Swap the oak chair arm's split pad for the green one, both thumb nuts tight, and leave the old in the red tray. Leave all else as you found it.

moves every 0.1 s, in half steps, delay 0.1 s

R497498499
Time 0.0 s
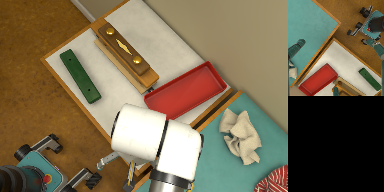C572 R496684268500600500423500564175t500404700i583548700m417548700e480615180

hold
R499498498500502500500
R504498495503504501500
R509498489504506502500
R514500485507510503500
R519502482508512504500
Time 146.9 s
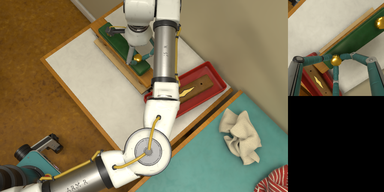C572 R497719354500600500546500589023t500483698i515509698m484509699e501658266

hold
R496498498
R494502499
R494508499m518491494
R494510499
R494512499
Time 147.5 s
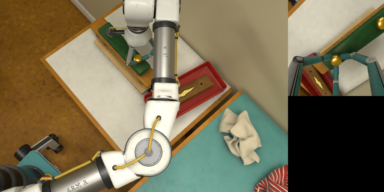C572 R496720354500600500546500589023t500483698i516509699m484510699e501658266

R497510499501500502500
R497508499
hold
hold
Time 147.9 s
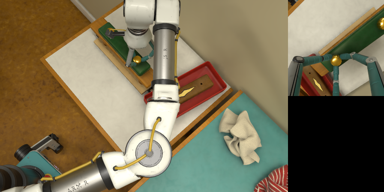C572 R496722354499600500546500589023t500483698i516509699m484510699e501660265

R497502499500546500500i484493495
R497502499500594500500
R497502499500632500500
R497502499498646501500
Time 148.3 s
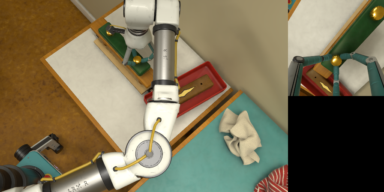C572 R496722354500600501570500571023t500483698i516509699m484510699e501660265

R497502499498650501500i482494494m517490493
R497502499498650501500
R497502499500650500500e501498502
R499502498500652500500
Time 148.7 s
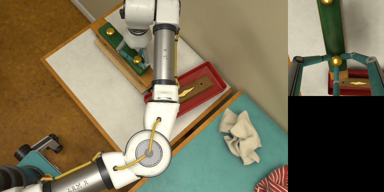C572 R496722354499600500600501495023t500483698i516509699m484510698e501660266

R499500498500652500500m516489494
R499500498498652501500
R496502498498650501500
R496502498498650501500
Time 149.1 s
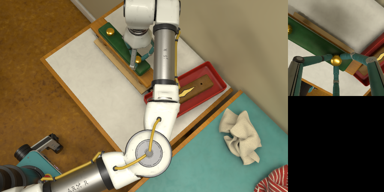C572 R496722354500600501562501421023t500483698i516509699m484510698e501660265

R496502498498650501500
R496502498498652501500
R496502498498652501500
R496502498498650501500
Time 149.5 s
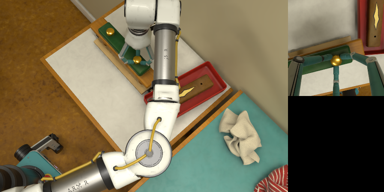C572 R497722354499600501481500402023t500483698i516509699m484510698e501660265

R496502498500650500500
R494502499497650499500
R494502499498650501500i482495495e500498500
R496502501498650501500
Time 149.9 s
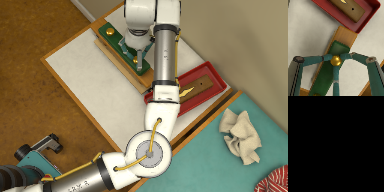C572 R497722354500600500414500449023t500483699i516509699m484510698e501660265

R496500501500652500500
R496502501500652500500
R496502501500650500500
R497502502498650501500t500508498i486496496m513493496
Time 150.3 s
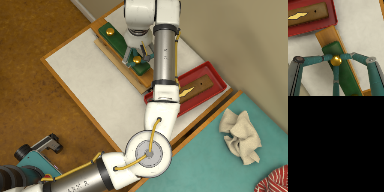C572 R497722354500600501405500532023t500483698i516510699m484510698e501659265

R497502502498650501500t500503499i495499499m504497499
R497502502498644501500t500499500i501500500m499500500
R498502501500604500500t500499500i501501500
R498502501500558500500t500499500m498501500
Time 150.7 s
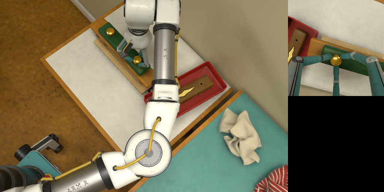C572 R496722354500600500460500591026t500481699i518510699m483511699e501660266

R497498499t500498500i501501500m498501500
Rt500494500i505503500m495503500
Rt500492500i506504500m495502500
hold
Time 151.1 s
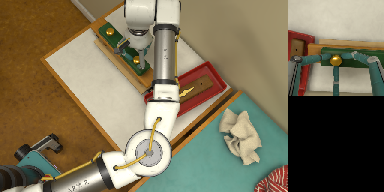C572 R497723354500600500475500597035t500476699i521512699m479513699e501660266

Ri502501500m498501500
R497496499500474500500t500500501m499501501
R497496499500428500500
R497496499502384499500
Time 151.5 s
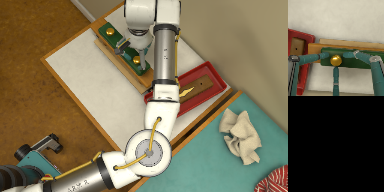C572 R497723354499600500468500595043t500472699i524514699m476514699e501660266

R497498499502358499500
R497498499502348499500
R497498499499346498500
R497496499499346498500
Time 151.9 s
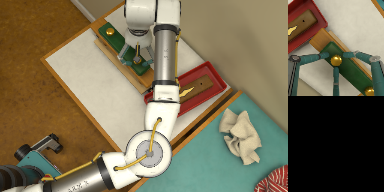C572 R497723354499600501410499545042t500472700i524514699m476514700e501660265

R496496501501346497500
R497496499502346499500e501496497
R497496499502346499500
R497496499500346500500
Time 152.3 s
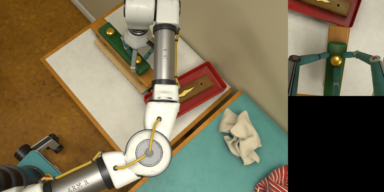C572 R497722354500600500409500459042t500472700i524514699m476514700e501660266

R497498499500346500500
R497498499500346500500
R496498498502346499500
R496496498502346499500
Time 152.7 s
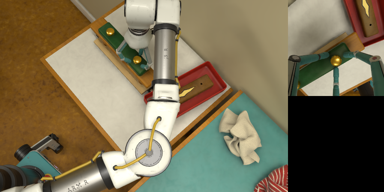C572 R497722354499600500473500404042t500472700i524514699m476514700e501660266

R497496499502346499500
R497496499500346500500
R497498499500344500500
R497496499500344500500
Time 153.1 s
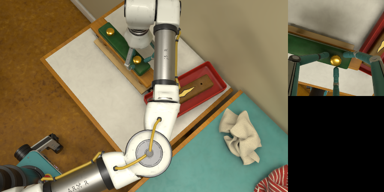C572 R497722354499600500557500418042t500472700i524514699m476514700e501660265

R497496499502346499500
R497496499502346499500
R497498499502346499500
R497498499502346499500
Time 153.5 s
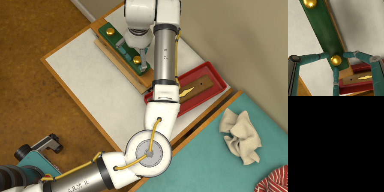C572 R497722354500600500600500492042t500472700i524514699m476514700e501660265

R497496499500346500500
R496496501499346498500t500506500i496497501m505497500
R496496501499346498500t500511500i491495501m510494500
R496496501502372499500t500504499i496498499m504497499e500494500
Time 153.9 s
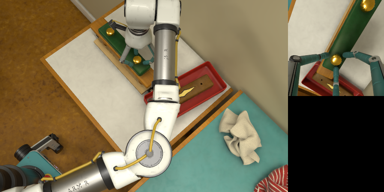C572 R497722354500600500570500572036t500476700i522512700m479512700e501660266

R497498499500418500500t500509497i489494496m510494496
Rt500512496i486492494m516491494
hold
Rt500508498i491492497m511494497
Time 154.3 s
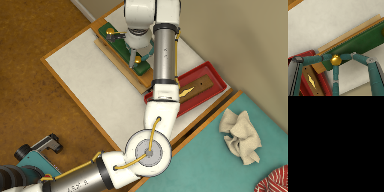C572 R496722354500600500530500595024t500482699i515510698m484509698e501659266

Rt500509498i491492497
R497496499500508500500m512494496
R497496499500550500500i490492496
R497498499500596500500t500510497i489491496
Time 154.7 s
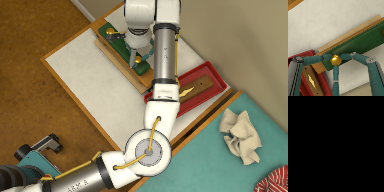C572 R497722354500600500532500595024t500482699i516510698m484509699e501659266

R497498499500632500500i488492496m512492496
R497498499500648500500i487493496m511491496
R497498499500652500500t500511497
R497498499500654500500t500512496i485492495m513490495
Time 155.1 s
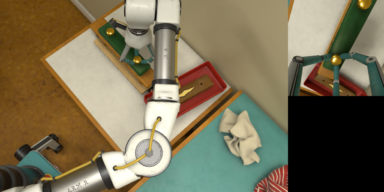C572 R497722354500600500587500550023t500482699i516509699m485509699e501659266

R497498499500654500500t500513496m514490495
R497498499500654500500
R497498499500656500500m514489495
R497498499500656500500
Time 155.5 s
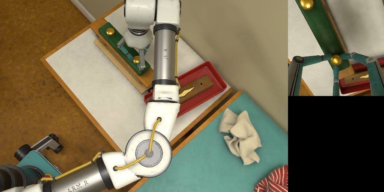C572 R497722354500600500594501465023t500482699i516509698m485509699e501660265

R497498499500656500500
R497498499500654500500e500496500
R498498501500654500500
R498496501500654500500
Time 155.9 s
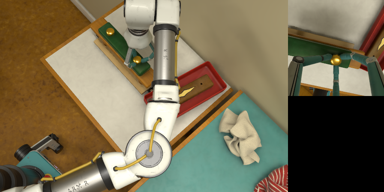C572 R496722354500600500532501405023t500482699i515509698m485509699e501660265

R498498501498654501500
R497498499498656501500
R497498499500656500500
R497498499500656500500
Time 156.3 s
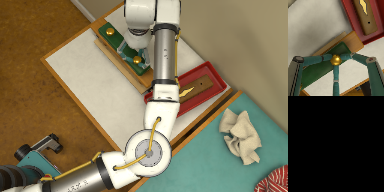C572 R496722354499600500448500415023t500482699i515510698m484509699e501659265

R497498499500654500500
R497498499498654501500
R497498499498654501500
R497498499498654501500
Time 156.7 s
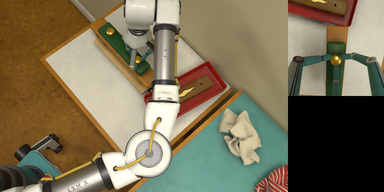C572 R496722354499600500401499486023t500482699i515510699m485509699e501660265

R497498499500654500500
R497498499500656500500t500509497i489492496m511491496e501496502
R497498499500656500500t500503499i496497499m504497499
R497498499498648501500t500499500i500501500m499500500
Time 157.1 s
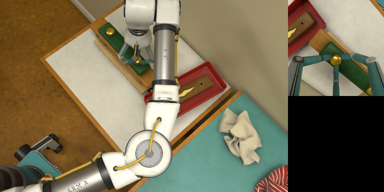C572 R496722354500600501426499568023t500482699i516509699m485509699e501660265

R499498498498606501500t500499500i501501500m499501500
Rt500498500i501501500m498501500
R497498499500522500500t500498500i502501500m498500500
Rt500495500i505503500m495502500
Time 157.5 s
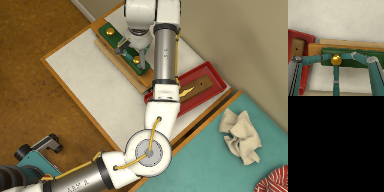C572 R497722354499600500474500597028t500479699i518511699m482511699e501659265

Rt500494500i505503500m494503500
Ri504502500
Rt500497500
R497496499500474500500
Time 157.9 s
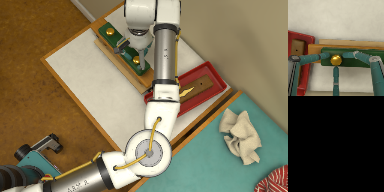C572 R497722354499600500476500597041t500473699i523514699m477514699e501659265

R497496499500426500500
R497496499500384500500
R497498499501358497500i501500500
R497498499501350497500
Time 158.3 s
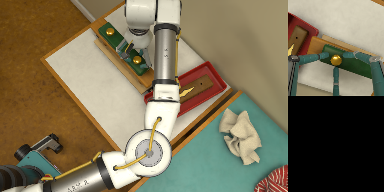C572 R497722354499600500438499579042t500472699i523514699m476514699e501659265

R496498498502346499500
R496496498500346500500
R497498499500346500500
R496496501500346500500
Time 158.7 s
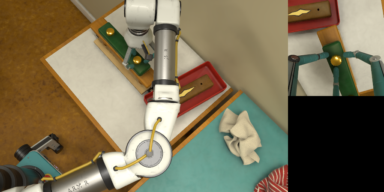C572 R497722354499600500400499503043t500472699i524514699m476514699e501660265

R496498501502346499500
R497496499502346499500
R497498499502346499500
R497496499502344499500e500496500
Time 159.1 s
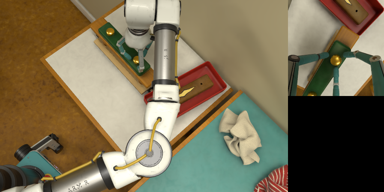C572 R497722354499600500434500425043t500472699i524514699m476514699e501660266

R497498499502344499500
R497496499502346499500
R497498499502346499500
R497498499499346498500
